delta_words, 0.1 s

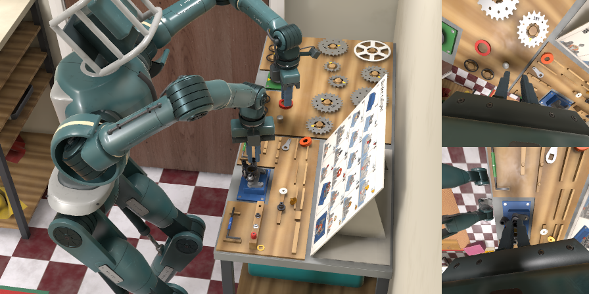R 20 1348 1451, 1 100 0, 100 0 5, 9. L 121 1315 1656, -1 100 0, 16 0 -99, 24. Base. Camera 1428, -3 67 74, 100 5 0

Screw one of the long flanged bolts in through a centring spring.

R away 2 tipaway 0 open 10 L right 0
